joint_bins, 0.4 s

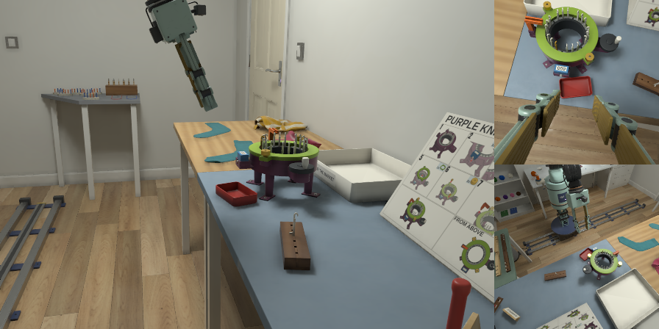R joints 10 35 108 13 16 -23, 878 -128 1039, 38 0 -92, 1 -100 1, 60. Torso joints 160. Camera 707 -1201 1177, 25 93 -28, 97 -25 2

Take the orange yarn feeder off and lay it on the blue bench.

106 145 105 107 116 167 86 128
